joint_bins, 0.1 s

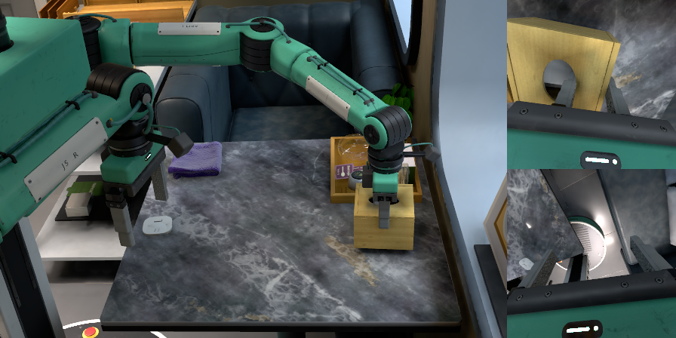R joints 104 54 -81 123 108 -102 72, 448 -224 1090, 0 0 -100, 0 -100 0, 110. L joints 86 22 -100 58 93 -78 44, 756 185 841, 0 0 -100, 14 -99 0, 40. Torso joints 594. Camera 908 -956 1683, -30 79 -53, 95 31 -8

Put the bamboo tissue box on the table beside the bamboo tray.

128 128 128 128 128 128 128 255 127 129 129 122 127 127 125 78 128
